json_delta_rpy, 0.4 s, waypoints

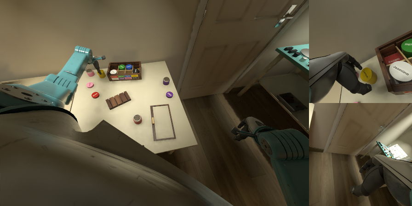R 446 -199 142, 1 0 -100, 99 -10 1, 33, tips 16 14 124, 15 79 125, 6 44 74. L 453 718 76, 2 0 -100, -52 -85 -1, 36, tips 15 -11 124, 16 -79 126, 6 -44 74. Base. Head 31 57. Camera 122 37 620, 46 28 -84, 52 -85 0

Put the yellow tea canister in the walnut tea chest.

{"right": {"position": {"x": -0.9, "y": -0.4, "z": 0.2}, "rotation": {"roll": 0.1, "pitch": 0.0, "yaw": 0.0}, "thumb": {"thumb_x": -0.1, "thumb_y": 0.3, "thumb_z": 0.0}, "index": {"index_x": 0.0, "index_y": -0.1, "index_z": 0.0}, "middle": {"middle_x": 0.0, "middle_y": 0.0, "middle_z": 0.1}}, "left": {"position": {"x": 0.9, "y": 14.8, "z": -10.6}, "rotation": {"roll": -8.5, "pitch": -12.9, "yaw": 14.8}, "grip": 0.38, "thumb": {"thumb_x": 0.2, "thumb_y": 0.8, "thumb_z": 0.0}, "index": {"index_x": -0.9, "index_y": -4.7, "index_z": -1.0}, "middle": {"middle_x": 0.0, "middle_y": 0.7, "middle_z": -0.7}}, "base": {"forward": -0.1, "left": -0.2, "turn_left": 0.0}}
